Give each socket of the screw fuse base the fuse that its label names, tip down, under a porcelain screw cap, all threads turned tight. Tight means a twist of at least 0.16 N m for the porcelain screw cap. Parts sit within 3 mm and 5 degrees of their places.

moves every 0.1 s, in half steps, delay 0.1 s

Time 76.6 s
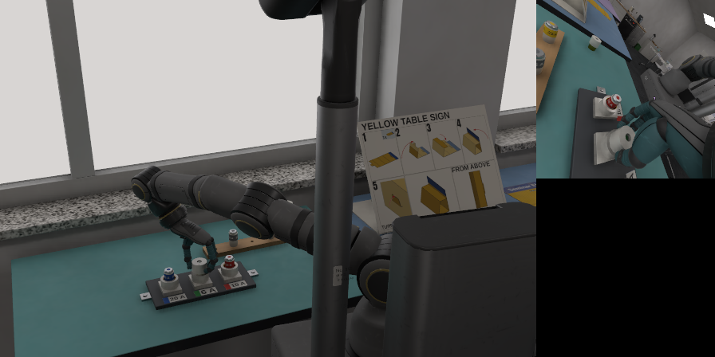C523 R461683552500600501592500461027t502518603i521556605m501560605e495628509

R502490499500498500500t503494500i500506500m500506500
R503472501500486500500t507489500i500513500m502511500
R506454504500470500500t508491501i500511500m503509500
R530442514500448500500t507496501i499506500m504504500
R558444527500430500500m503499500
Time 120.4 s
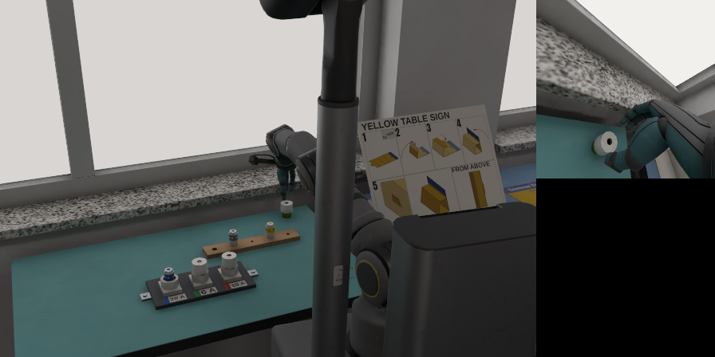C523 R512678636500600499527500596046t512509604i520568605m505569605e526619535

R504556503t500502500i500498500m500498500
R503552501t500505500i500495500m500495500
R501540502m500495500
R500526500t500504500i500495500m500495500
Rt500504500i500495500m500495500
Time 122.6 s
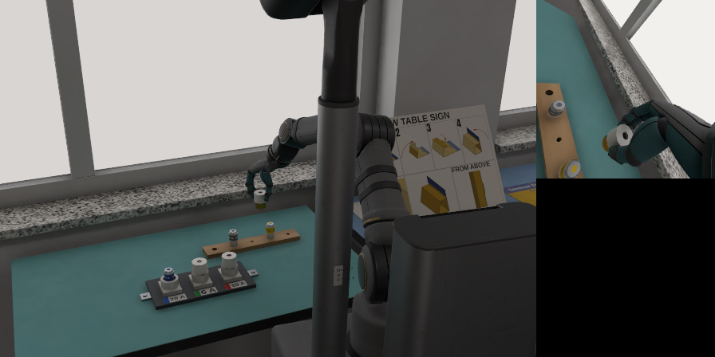C523 R492668609501600500420501561027t513519604i520558605m506559605e547599528

R392496353497374504500
R392496353497374504500
R392498353496374502500
R391498351496374502500
R392500353498374501500
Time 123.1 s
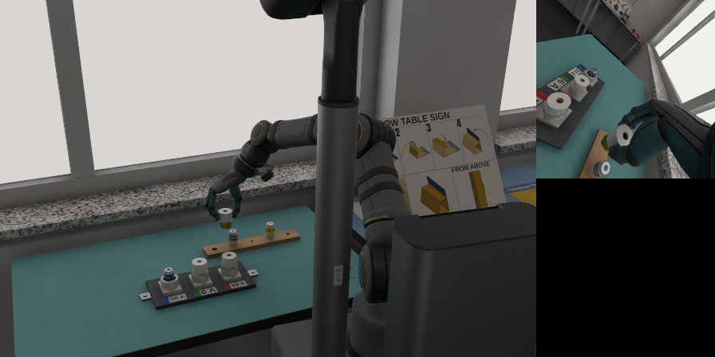C523 R471668581500600501402500481027t513518604i520558605m506558605e545602531

R395500354498376501500
R400500360498386501500
R408502371498400501500
R429510399497422499500
R450516427499442498500
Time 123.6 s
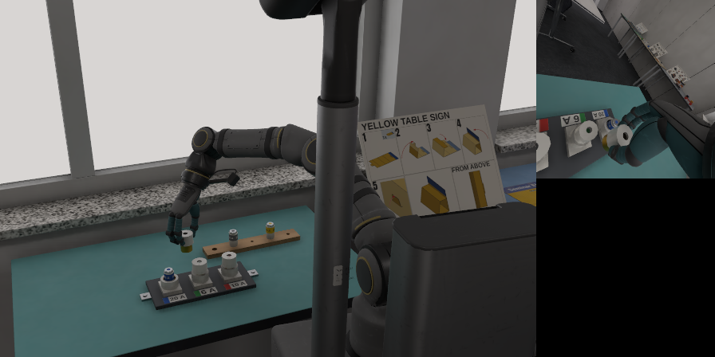C523 R451668554500600500444500417027t513518604i520558605m506558605e527613532

R472518458500464500500
R487516479t501511498i499495499m499494498
R496510493t501509498i499496499m499495498
R501506497
hold
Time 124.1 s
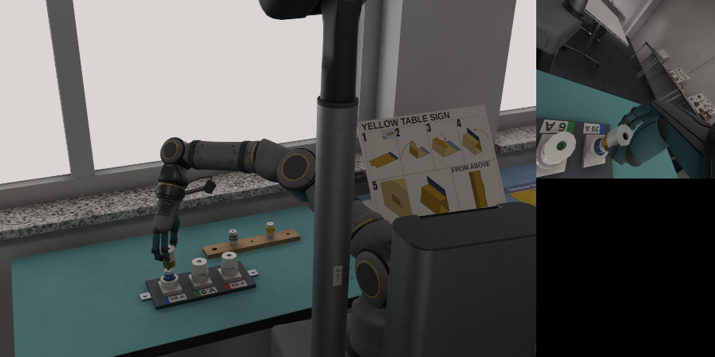C523 R444671544500600500468500405027t513518604i520558605m505558605e516619530

Rm500495499
hold
hold
R501502502
R500506500
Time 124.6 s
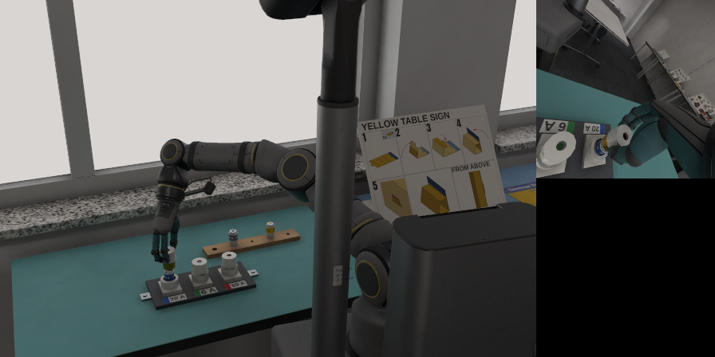C523 R444671544500600500468500405028t513518604i520558605m505558605e517619530

R500510500
R502512499
R502514499
R502514499
R503514501
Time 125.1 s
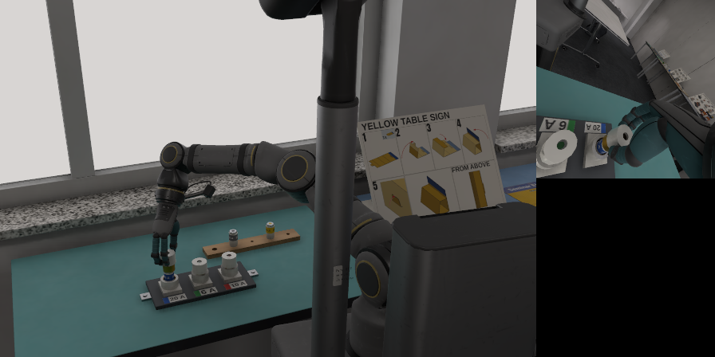C523 R444673544500600500468500405028t513518604i520558605m505558605e517620530

R503514501
R503514501
R503514501
R503514501t499510498
R502514499
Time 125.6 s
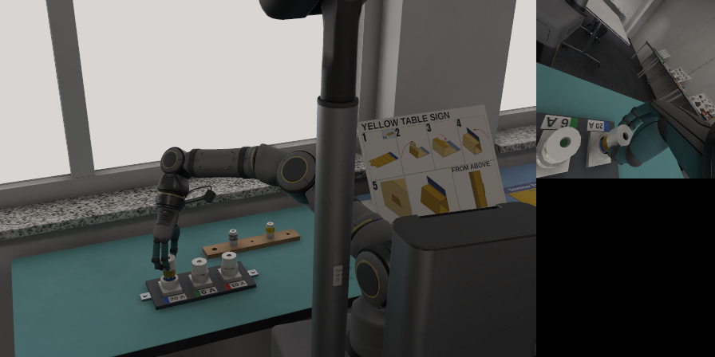C523 R444676544500600500468500405028t513518604i520558605m505558605e517621530

R500516500
R500516500
R501512502
R503506501
hold
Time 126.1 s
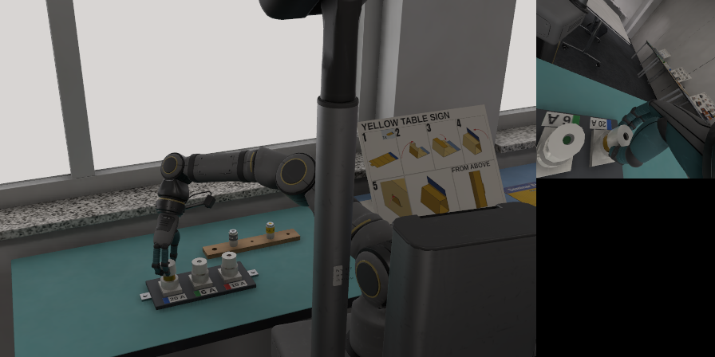C523 R444680544500600500468500405028t512518604i520558605m505559606e516622531

hold
hold
R501500502500520500500
R501500502500542500500
R501500502500574500500
R501500502500602500500t502512498m500494498
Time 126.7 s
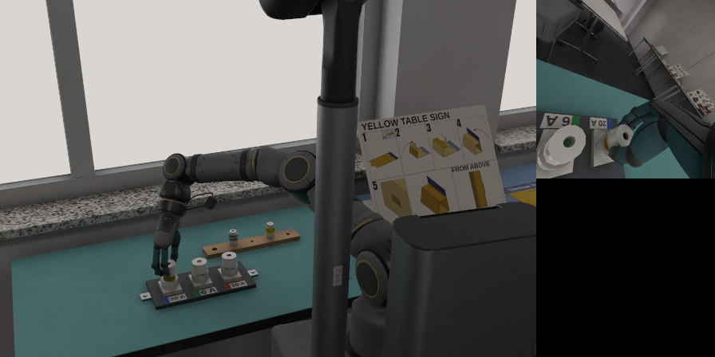C523 R444680544500600500461500408027t512518604i520558605m505559606e519620531

R501500502500624500500t502510498
R501502502500638500500m500495498
R504502503500644500500t500511498i500496500
R504502503500646500500t500513497m499494498
R504502504500638500500t501515497i500495499
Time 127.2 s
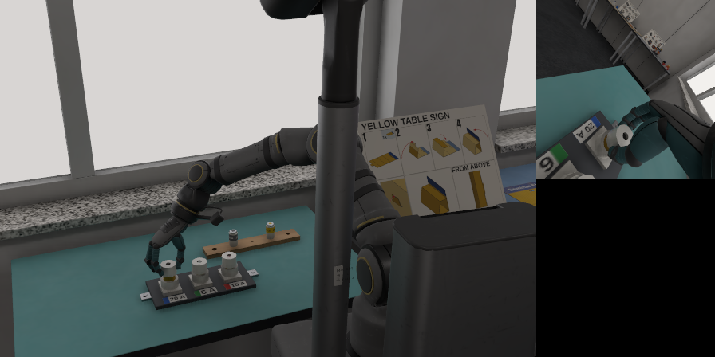C523 R444680544501600500408501462027t513518604i520557605m505558605e531602526

R504504504501628502500t502514497m500493498
R504502504501618502500
R504502504502610504500m500492498e430470365
R504500504501602502500
R504500503501604502500e427506373
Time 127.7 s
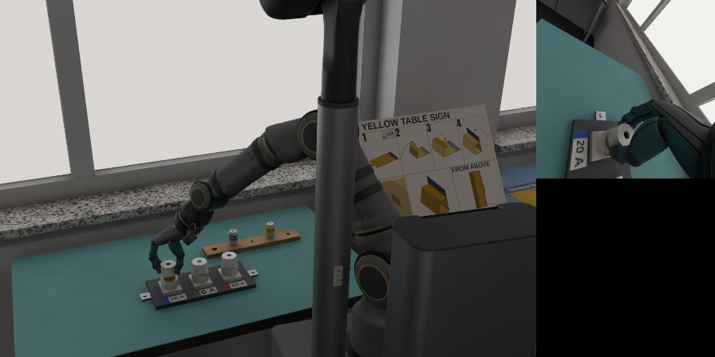C523 R444681544501600499410502544027t512520604i521558605m506559605e524588503

R504500504502614499500
R504500504504628498500
R504498504505638497500
R504498503507644496500
R503498501507648496500
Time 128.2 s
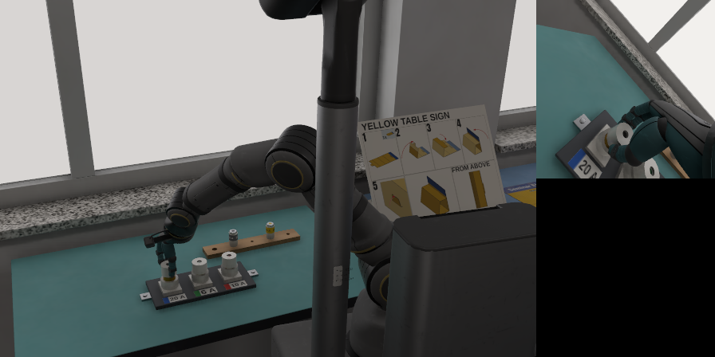C523 R445681545499600497466503594027t514519604i521559605m505559605e509593481

R504498500504650496500
R504500498503650496500
R504500498503646496500
R505500497500634496500m500495499
R504500496500618496500
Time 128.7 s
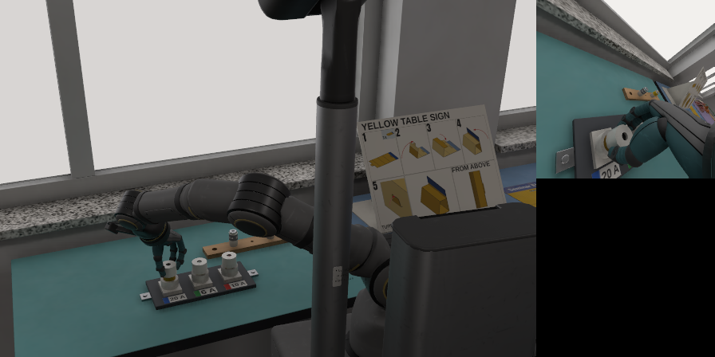C523 R444680545498600499560502580027t512517604i521556605m505557605e494612479

R504500496498590496500
R505502497498562496500t503510498i499498499m500496498
R504500498498530496500t501502500i500499500m500499500
R502500499498502496500t500499500i500501500m500501500
R501500497498468496500t500499500
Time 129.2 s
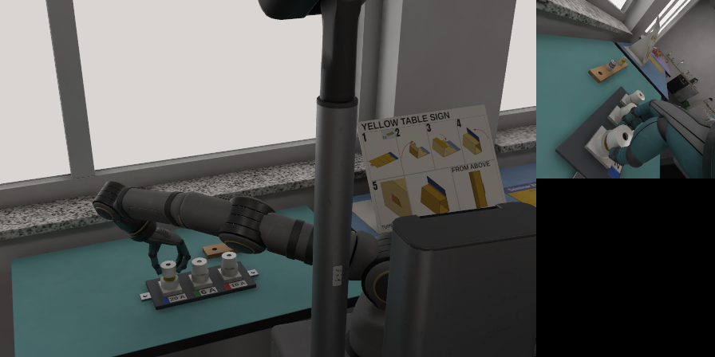C523 R445681545499600501594501533029t511516604i521557605m505558606e490629496

R501500497499436498500t500498500i500502500m500502500
R501500497500400500500t500498500i500503500m500503500
R504498498500370500500t501494500i500507500m500507499
R504498498500350500500t501496500
R505500497501340497500t501499500i499505500
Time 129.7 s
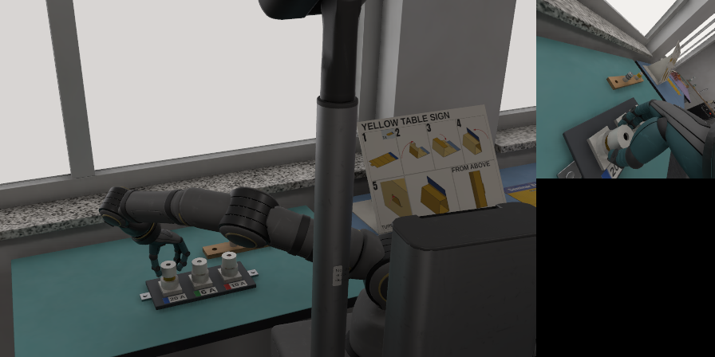C523 R444681545499600500566501576038t511512604i521562605m505564605e494612479

R504502496501338497500t501501500
R502502495502340499500
R501502493500346500500
R502502495501354502500
R500498496501368502500
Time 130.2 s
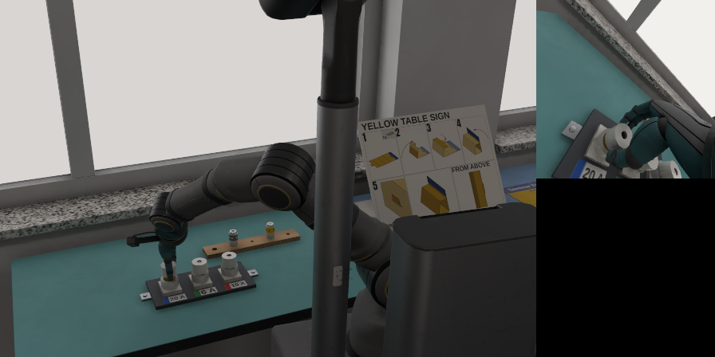C523 R445681545501600498478502598041t512512604i520566605m505566605e507595478

R499494498502382504500e584462619
R498490501502394504500
R499490503502398504500e580500628
R498488505502394504500e580518632
R497488504500386504500e574538633
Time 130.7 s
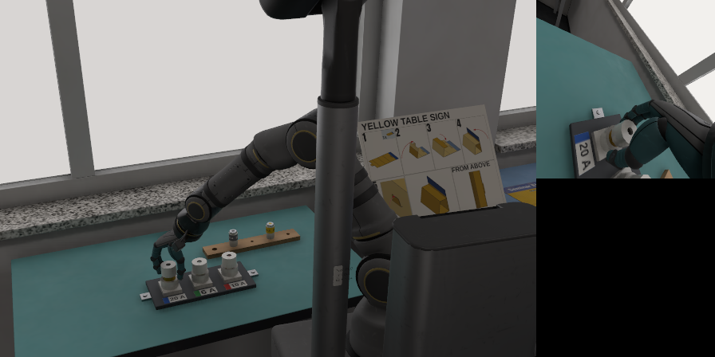C523 R445682544503600499412503547041t512512604i520566605m505566605e524589505

R496486504498374505500e564560636
R496486504496360506500e543584630
R496486506495348507500e514604616
R499488507495342507500t500502500i500499500m500499500
R504494507496350504500t500505500i500495500m500495500
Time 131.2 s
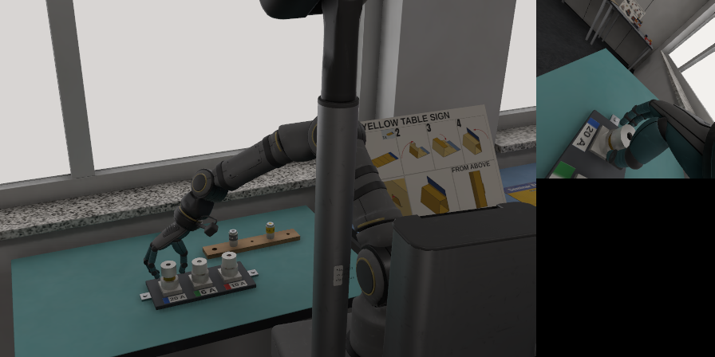C523 R444681543503600501404503473041t512512604i520566605m505566605e531599524

R506498508496364504500t500505500
R508500507496392502500t500505500i500496500m500495500
R506500504497420499500t500499500i500496500m500496500
R505500502499450498500i500496500m500496500
R505500502499472498500i500496500m500496500
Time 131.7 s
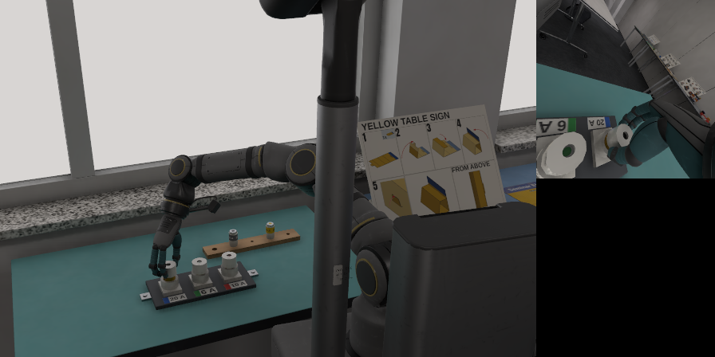C523 R444681544500600500457500410031t513516605i520561605m505561605e520619532

R505500502t500501500i500501500m501500500
Rt500507499i500498499m500498499
Rt501512498i499496499m500496498
Rt501514497i499494499m500494498
Rt501512498i499494499
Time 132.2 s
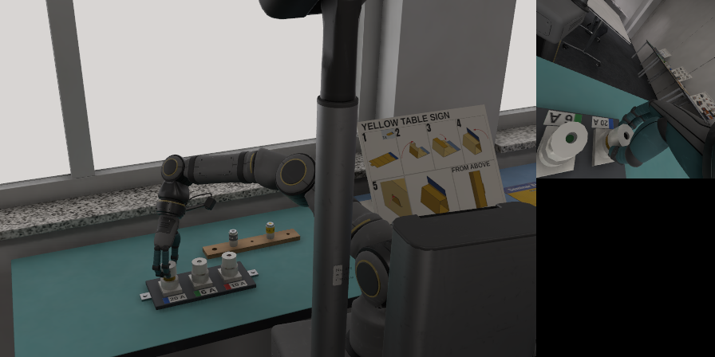C523 R444681544500600500468500405028t512519604i520559605m505559605e516622531

R503498501500514500500t501512498i499493499m500493498
R503498501500534500500
R503498501501564502500
R501500502501592502500
R503500501500620500500
R503500501500642500500
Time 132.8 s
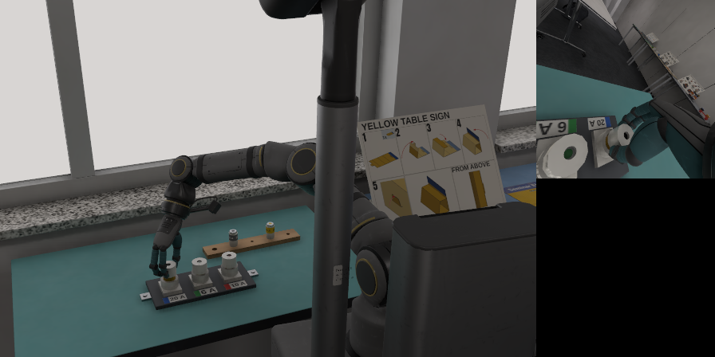C523 R444681544500600500445500417027t512519604i520559605m505559605e523615532

R503500501500656500500
R504502500500662500500
R505502502501650502500
R506500504501630502500
R506500504502612504500
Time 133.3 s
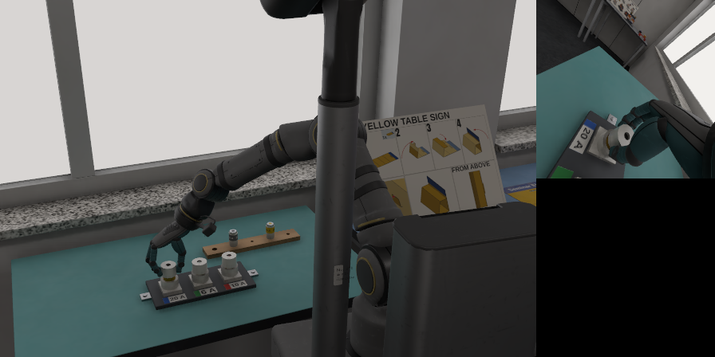C523 R444681544502600500400502499027t511519604i520558605m505559605e531594518

R506500504501600502500e437472375
R505500502501596502500
R505500502501594502500e433504379
R504498503503596501500
R504500503504610498500e424536384
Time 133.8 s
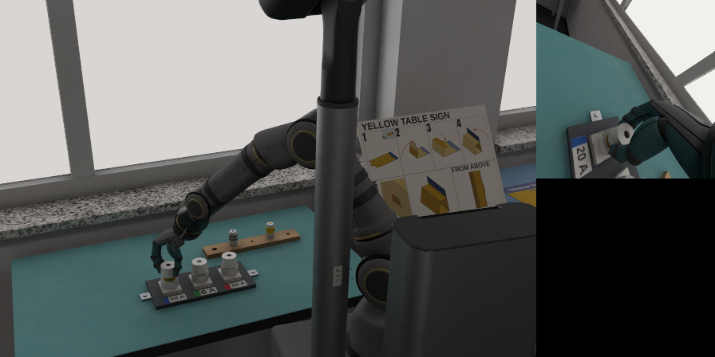C523 R444681544500600498423501564027t513520604i520560605m505560605e519588495

R504498503503630496500
R504498503504648496500
R504498503505658497500
R503498501505664497500
R504498498504664496500
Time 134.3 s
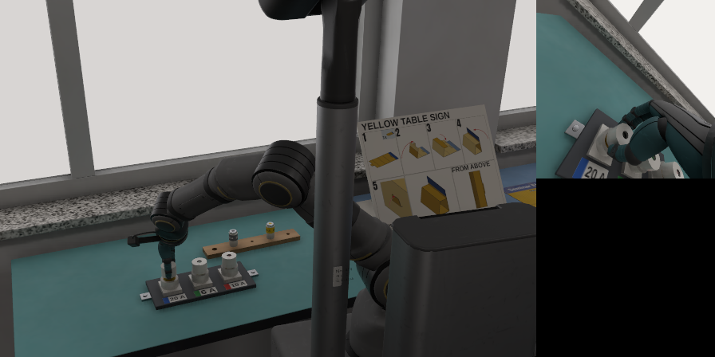C523 R444681545499600497496502600027t514518605i520559605m505558605e504598477

R503500496503654496500m500496499
R503500496500638496500
R504500496500608496500
R504500496498578496500i500496499m500496499
R504500496498546496500t501506499i500498499m500498499
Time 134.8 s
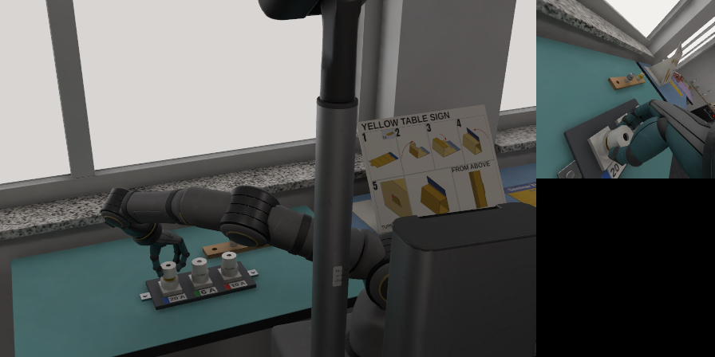C523 R444681545499600500584501554028t511517605i520557605m505558605e490623489

R504500496498518496500t501500500i499500500m500500499
R503500496499484498500t500498500i499501500m500501500
R503500496499454498500t500498500i500502500m500502500
R502498499500418500500t500498500i500502500m500502500
R502498499500386500500t500496500i500504500m500504500
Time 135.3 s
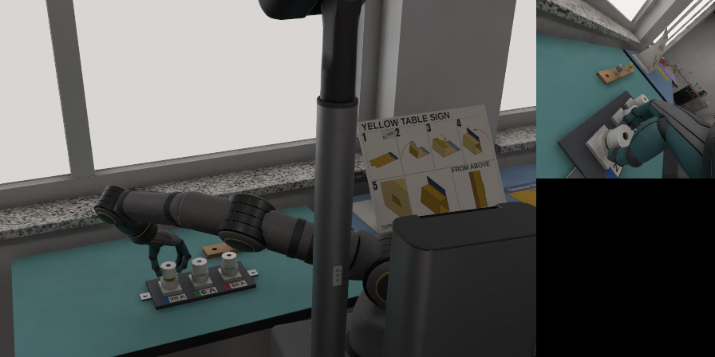C523 R444681545500600500587500550031t512515605i520559605m505559605e490623489

R502498499500364500500i500506500m500506500
R504498498500350500500t501498500
R503500496500344500500
R502502495500342500500
R502502495500346500500
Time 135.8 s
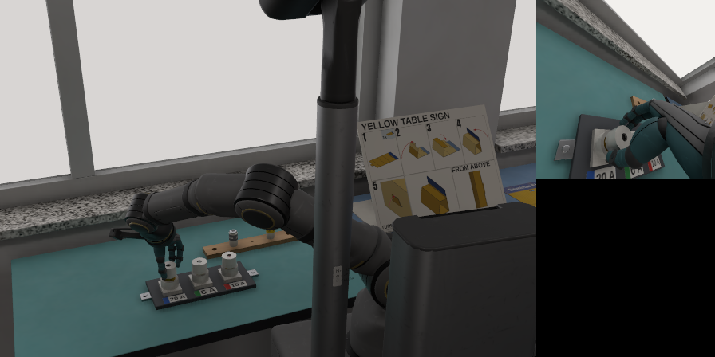C523 R444681545500600499521501598041t512512605i520565605m505566605e500603476

R502502495500352500500
R503498496501364502500
R502494499502380504500e584460619
R499490503503392505500
R497488504503400505500e581498625
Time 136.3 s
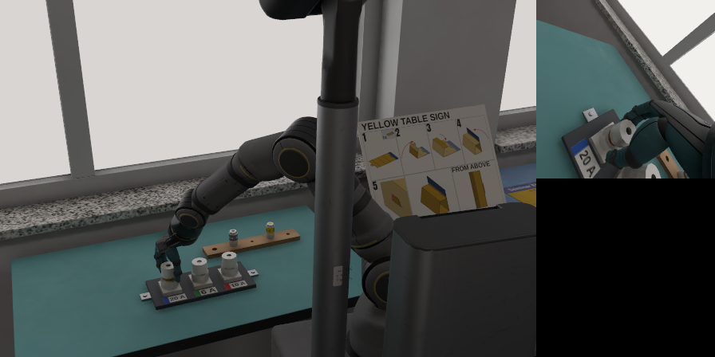C523 R445683544502600498433503574041t512512605i520566605m505566605e516589490

R498490505502396504500e581518634
R497488504500388504500e576538634
R497486504498376505500e566560635
R498484505496362506500e547582629
R498486505495352507500e518602616
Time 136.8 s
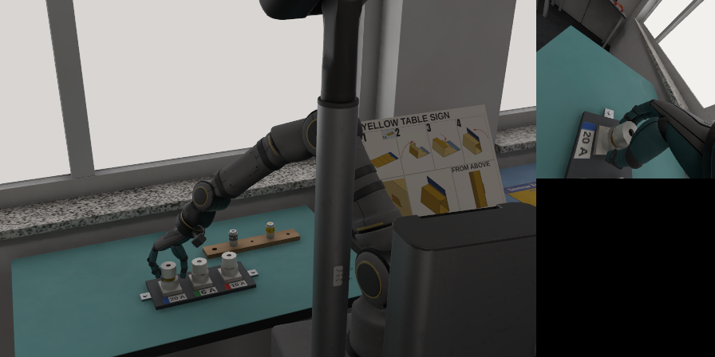C523 R445683544504600501401504512041t512512605i520566605m505566605e529592514

R500488509495346507500
R502494508496352504500t500507500i500495500m500496500
R506498508497364504500
R507500505496388502500i500495500m500495500
R506500504497416499500t500501500i500495500m500496500
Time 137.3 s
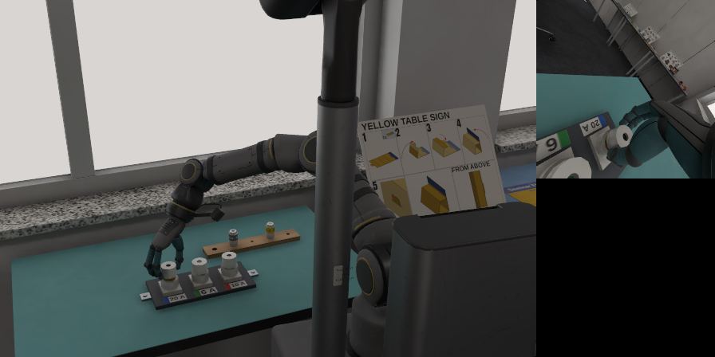C523 R444681544500600501440501420033t513516605i520562605m505563605e523616532

R505500502497444499500i500495500m500496500
Ri500495500m500496500
Rt500505499i500499500m500499500
Rt500511498i500498499m500498499
R504500503500498500500t501515496i499495498m500495498
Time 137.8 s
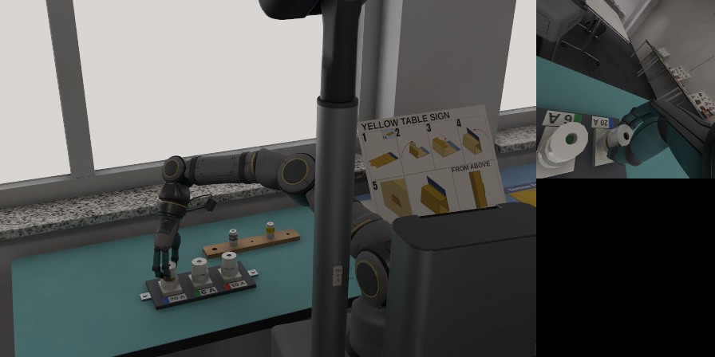C523 R444681544500600500467500406029t513517605i520558606m505559605e517622531

Rt501514497i499494498m500494498
Ri499493498m500493498
hold
R502498499500510500500
R503498501500528500500i499493499m500493498
R501498502500558500500
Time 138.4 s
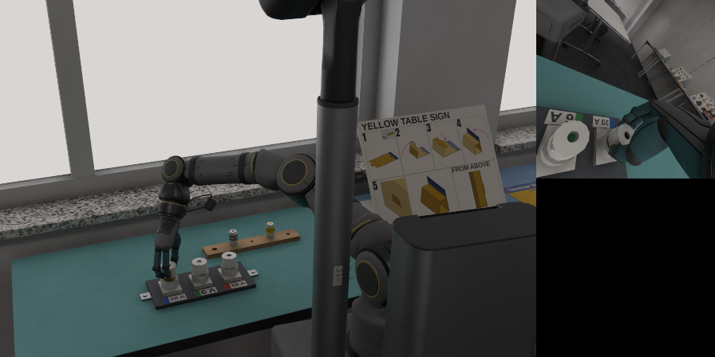C523 R445681544500600500466500406027t513520604i520558605m505560605e518622531

R501498502500588500500
R501498502500616500500
R503498501500638500500
R503500501500652500500
R504502500500660500500
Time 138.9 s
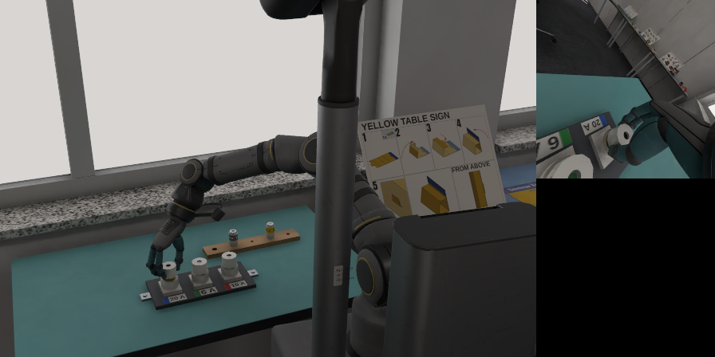C523 R444681544501600500422501438027t513519605i520558605m505559605e529609531

R505502502501652502500
R506500504501634502500
R506500504502614504500
R504500504501602502500e435466371
R504500503501596502500e429484372
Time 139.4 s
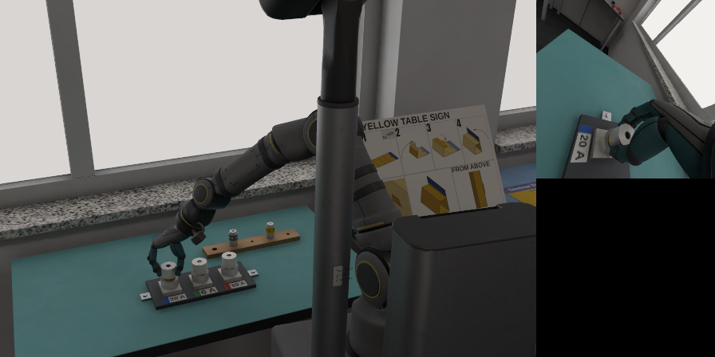C523 R444682544501600499404502528027t512520604i520559605m505561605e527590510

R504498503502594499500e428500375
R504498503502594499500
R504498503504606498500
R504498504504626498500e414556382
R504496503505646497500
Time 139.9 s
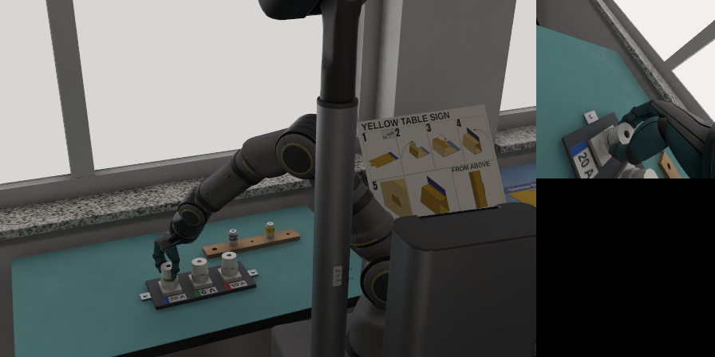C523 R444682544500600497440502580027t514521604i520560606m505561605e514590488

R504496503507658496500
R503496501506662495500
R503498501504664496500
R504500498503656496500t498515496
R503500496502640495500
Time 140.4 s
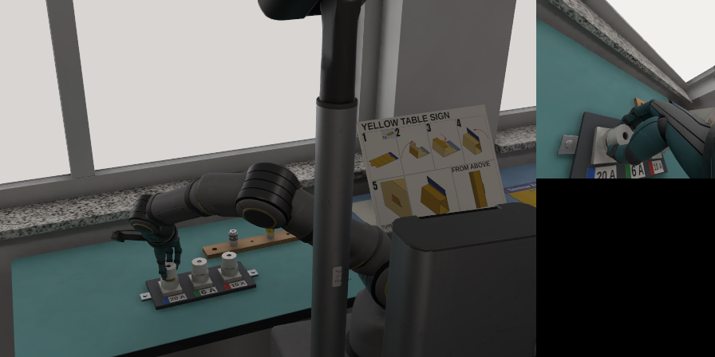C523 R444682545499600499535502594027t514518605i520557605m505558605e497607476

R504500496500614496500
R504500496498584496500
R506500495498552496500t501507499i500498499m500497499
R504498496498524496500t501500500i500499500m500499500
R504498496499492498500t500499500i500501500m500501500
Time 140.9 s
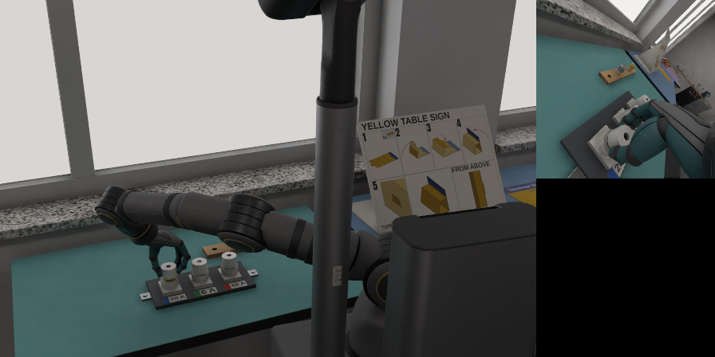C523 R444682545499600500589501545027t512518605i520557605m505559605e490625490

R503498496499460498500t500499500i500502500m500502500
R501498497499424498500t500498500i500502500m500502500
R502498499499390498500t500498500i500503500m500503500
R502498499500366500500t500495500i500507500m500505500
R504500498500352500500t500496500
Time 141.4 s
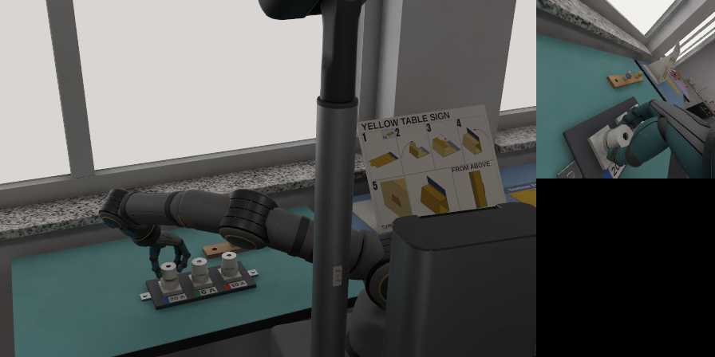C523 R444682545499600500574501567033t513515605i520560605m505561605e491618483

R504500496502344499500t500498500m500503500
R504502494502342499500
R503502492502344499500t500501500m500501500
R501504493500350500500
R500502496500360500500
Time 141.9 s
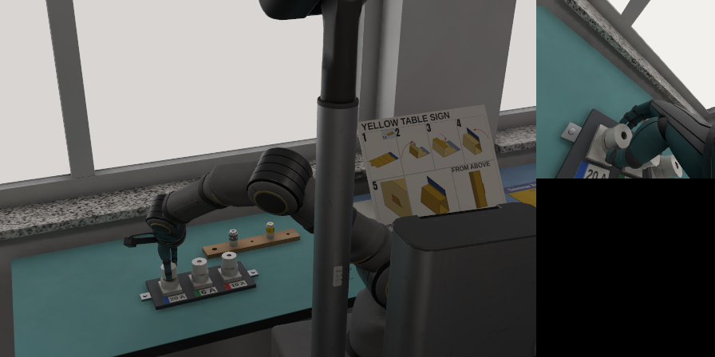C523 R445682545500600499485501599041t512512605i520566605m505566605e505597477

R499496498501374502500e587456624
R498490501504388503500
R498488501503398505500e583492629
R499490503502396504500e584512635
R497488504500388504500e581534638
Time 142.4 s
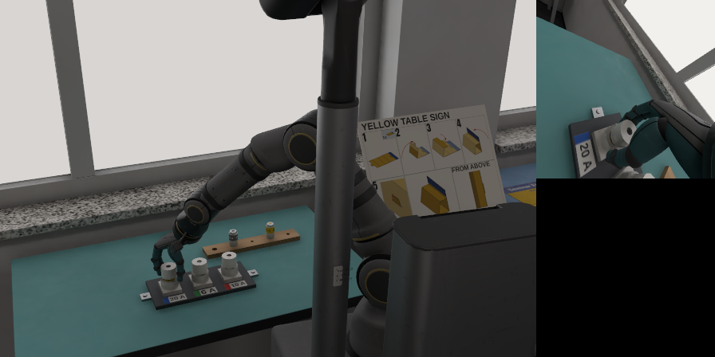C523 R445683544503600499414503551041t513512605i520566605m505566605e523589504

R496488504498378505500e572556638
R496486504497364508500e556580633
R498486505497354508500
R499488507496346506500
R502492508496348506500t500505500i500495500m500496500
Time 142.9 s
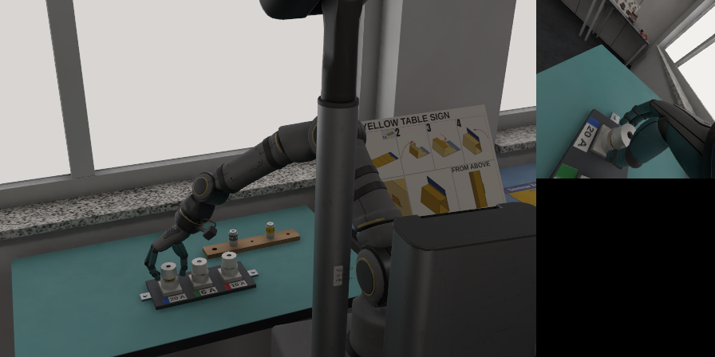C523 R444683544503600501402503479041t513512605i520566605m505566605e531598523

R504496507497360504500m500495500
R506500504496380502500t500506500i500495500m500495500
R508502503497410499500t500505500i500495500m500495500
R505502502497438499500t500505500i500495500m500495500
Rt500500499i500495500m500495500
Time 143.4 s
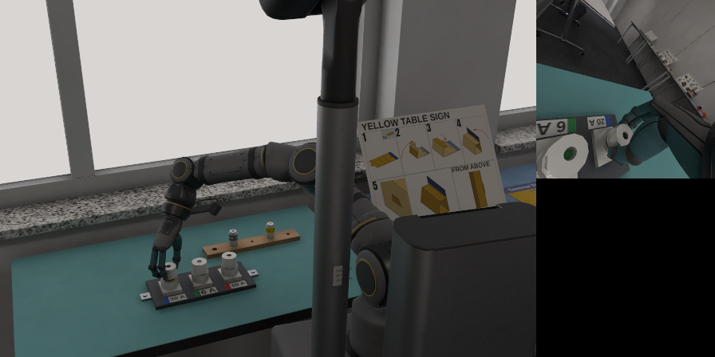C523 R444682544500600500453500411030t513518605i520560605m505561605e521619532

R503500501500482500500t500505499i499498500m500499500
Rt500510498i499496499m500497499
Rt500516496i499494498m500495497
R503500501
Ri499492498m500493498
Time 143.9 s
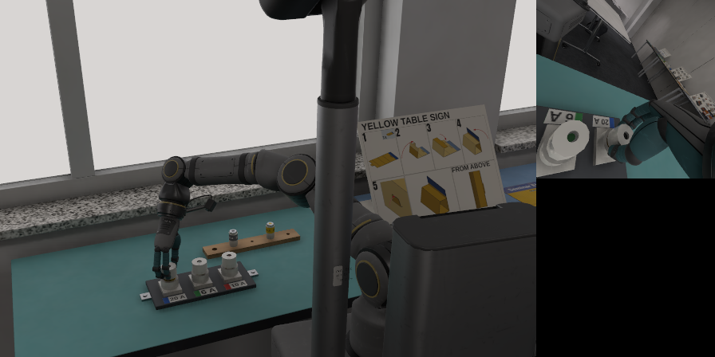C523 R444682544500600500468500405027t514519605i520559606m505559605e517623531

R503500501500506500500t500514497
R503500501500524500500
R503500501500550500500
R503498501500582500500
R500500500500610500500
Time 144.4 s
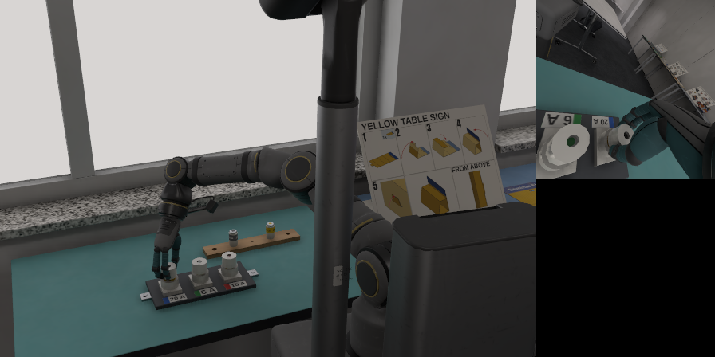C523 R444682544500600500459500409027t513520604i520558605m505560605e520620532

R503500501500634500500
R503500501500650500500
R503502501500660500500
R504502503500656500500
R506502504501638502500
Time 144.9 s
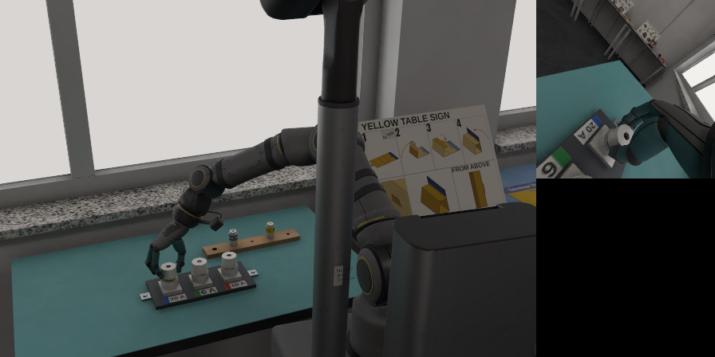C523 R444682544502600500404502471027t512519605i520557605m505559605e532601526

R506500504502618504500
R506500504502604504500e435462371
R504500504501598502500
R504500503501594502500t503513497m500491497e427498373
R504500503503594501500
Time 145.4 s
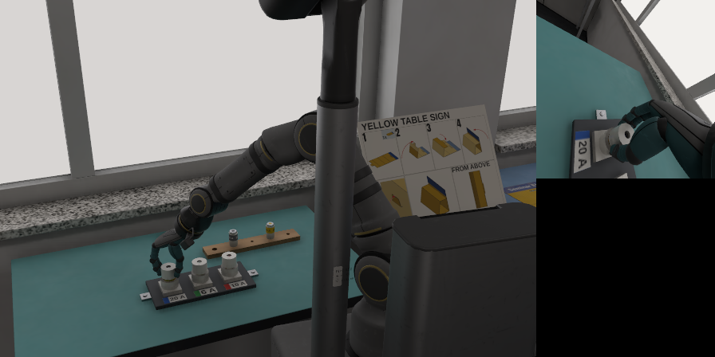C523 R444682544501600499413501550027t512521604i520559605m505561605e522589502

R504500503502602499500e424530381
R504500503504622498500
R504498503504642496500
R504498503504656496500
R503498501506662495500t498513497m499493499
